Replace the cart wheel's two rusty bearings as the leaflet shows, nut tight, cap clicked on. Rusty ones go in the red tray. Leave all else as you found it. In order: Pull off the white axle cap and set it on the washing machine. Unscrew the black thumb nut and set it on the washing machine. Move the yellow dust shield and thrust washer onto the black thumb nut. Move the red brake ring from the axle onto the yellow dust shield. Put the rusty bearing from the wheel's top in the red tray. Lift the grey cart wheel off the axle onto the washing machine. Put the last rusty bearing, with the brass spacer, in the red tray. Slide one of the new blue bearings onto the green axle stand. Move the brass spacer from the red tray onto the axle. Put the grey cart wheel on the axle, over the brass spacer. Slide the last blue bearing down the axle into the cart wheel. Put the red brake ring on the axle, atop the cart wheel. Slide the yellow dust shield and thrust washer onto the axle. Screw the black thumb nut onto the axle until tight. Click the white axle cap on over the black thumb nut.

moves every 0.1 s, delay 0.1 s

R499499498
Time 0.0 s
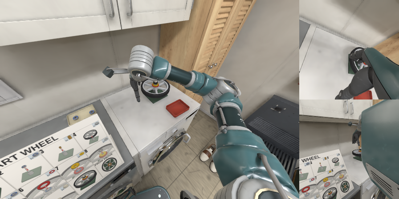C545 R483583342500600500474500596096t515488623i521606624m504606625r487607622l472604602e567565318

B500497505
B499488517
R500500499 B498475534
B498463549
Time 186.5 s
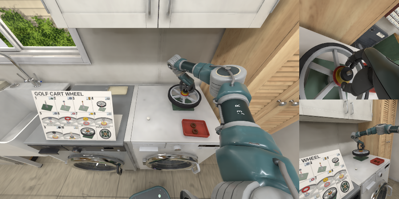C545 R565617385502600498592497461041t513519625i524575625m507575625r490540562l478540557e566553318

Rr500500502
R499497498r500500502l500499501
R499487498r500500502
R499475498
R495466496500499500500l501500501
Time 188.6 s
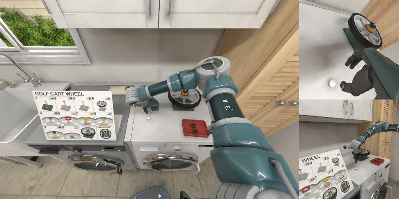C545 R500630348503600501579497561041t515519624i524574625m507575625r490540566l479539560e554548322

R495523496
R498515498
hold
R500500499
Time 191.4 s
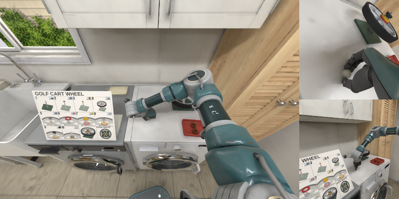C545 R498648347503600501578497563020t515529625i524564625m506564626r490540566l479539560e547559323

Rt500501500i500499500m500499500
Rt500506498i500498499m500497498r500500499l500500499
Rt501511497i499497499m500495498r500500497l500500497
R500498499i499497499l501500497
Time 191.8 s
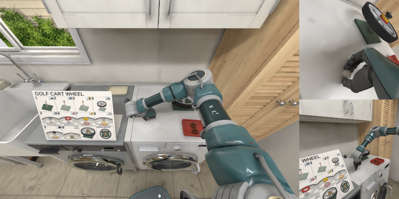C545 R498648347503600501578497563018t515529624i524562625m506563625r490540566l479539559e547559323

R500486500i499496499r500500497
R502472501t500508498r500500497l501501498
R511461505l500500498
R522459511r500500497l500500498
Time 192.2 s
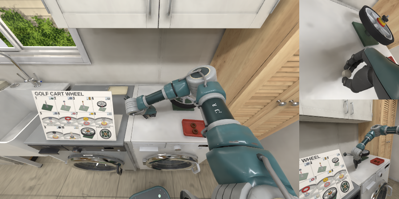C545 R499641348503600501577497563017t515530624i524562625m506563625r490540562l479540556e549556323

R536463520t501508498r500500497l500500498
R546468526
R551470529r500501497l500501498
R552470528
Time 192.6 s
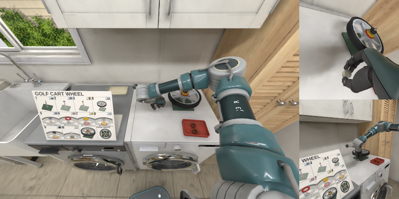C545 R514627357503600501578497563017t515530624i524562625m506563625r491540559l479540553e563547319

R551470528
R551471528r499501499l500501499
R552470529e532489479
R552470529
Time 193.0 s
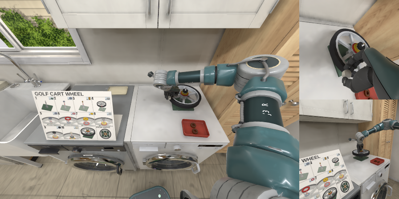C545 R535615369503600501577497563017t515530624i524562625m506563625r490541557l478541552e580542311

R551470529r500502499
R550473528
R545482525
R536493520
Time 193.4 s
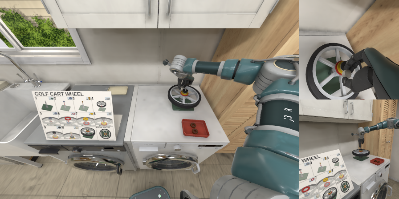C545 R556604381503600501577497563017t515530624i524562625m506563625r490543556l478541551e590539304

R521508511501500500500
R509518504
R502515499
R499506499
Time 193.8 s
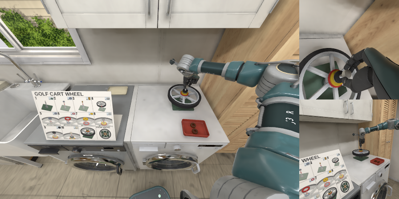C545 R564608385502600501577497563017t515530624i524562625m506563625r490543556l478541551e592541302

hold
hold
R499504499
R499509499
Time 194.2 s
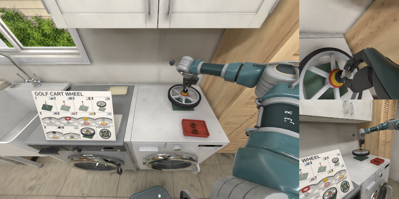C545 R564608385502600502578497563017t515530624i524562625m506563625r490543556l478541551e592542302

R500511499
R500509499
hold
R499501498
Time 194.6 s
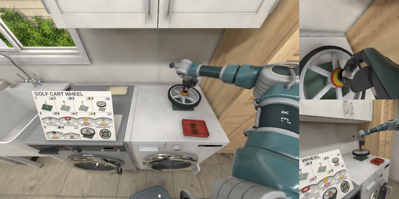C545 R564612386503600502578497563017t515530624i524562625m506563625r490543556l478541551e592543303

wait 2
R499503499t501515496i499493497m500493497r500499501
R500505499t502524492i498489496m499488495
R500506499t503527490i498488496m499487495
R500508498r500501500
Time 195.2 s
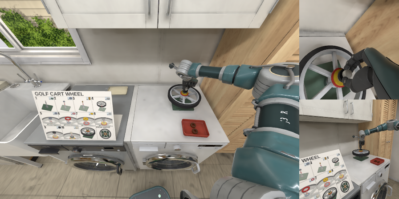C545 R564613386503600502578497563015t515531624i523560625m506562624r490542556l478541551e592544304

R500508498
hold
R500503498r499500499
R500499498
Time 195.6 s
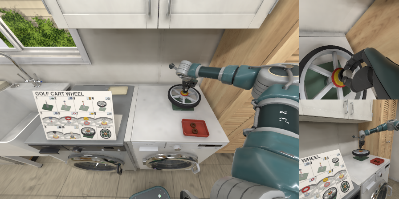C545 R565613386502600502578497563014t515532624i523560625m506562625r490543557l478541551e592544304

R500496498
R500494498
hold
hold
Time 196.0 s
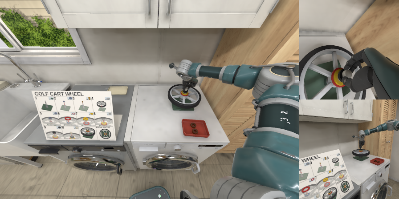C545 R564613385503600501578497563014t515531624i523560625m506562625r489543556l478541551e592544303

R499497498t501520493i499492497m500491496
R499498499500500500500t500507498i500497499m500497499
Rt500499500i500501500m500501500
R500497499t500499500m500501500
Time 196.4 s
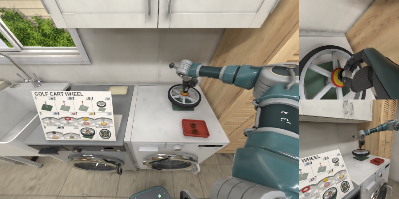C545 R564613385503600501578497563016t515530624i524560625m506562625r489543556l478541551e592544303

R499488498t500499500i499502500m500502500e499495500
R499477497t500499500i500502500m500502500e500490498
R497468493t500496500i500506500m500505500r500499501l500499501
R495467485t500490500i500511500m500510500r500499502l500499504
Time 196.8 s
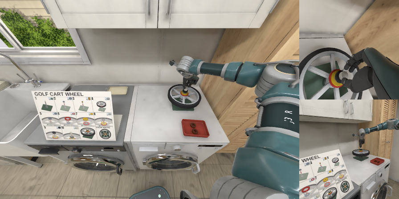C545 R564607385502600502577497563021t515528624i523563625m506565625r489543556l478541551e592542302

R489475471t500486500i500515500m500515500r500498506l500499503
R484485458t500485500i500516500m500515500r500499504l501499506
R483493452m500510500r501498504
R483495455r501499503l501499504
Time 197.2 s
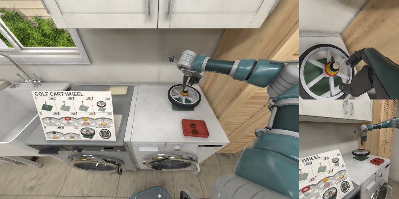C545 R560598373502600502577497563054t515513625i523581625m506581626r490541561l478540557e596539298

R486497464r500499503
R490498474
R495499486r500500502
R497500494
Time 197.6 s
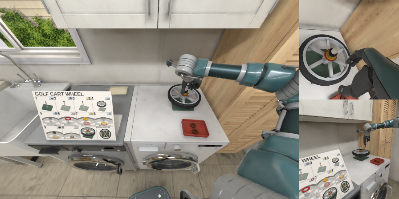C545 R555597360503600502577497563060t515509625i523584625m506584625r490539565l479539559e600539294

Rr500501501
hold
hold
hold
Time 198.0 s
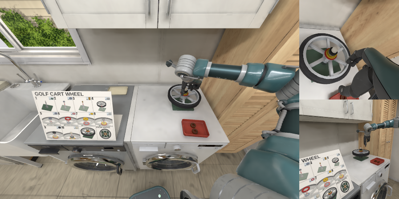C545 R555597360502600501577497563060t515509625i523584625m506584625r490540566l479539559e600539294

hold
hold
hold
hold
